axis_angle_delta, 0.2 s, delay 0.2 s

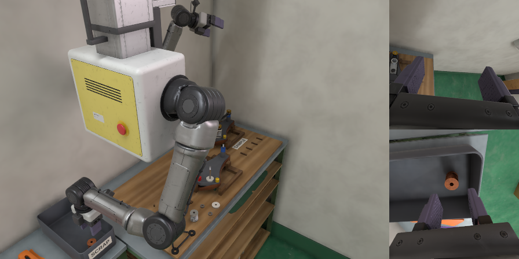R -170 113 123, 0 0 -100, 12 -99 0, 46. L 623 129 690, 82 -42 -39, -20 -85 49, 94. Base. Camera -518 -653 972, 68 53 -51, 61 -79 -1

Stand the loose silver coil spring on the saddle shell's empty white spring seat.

right position: 8.1 -5.3 0.2; rotation: -0.78 -0.34 -0.52 0.2
left position: 0.0 0.0 0.1
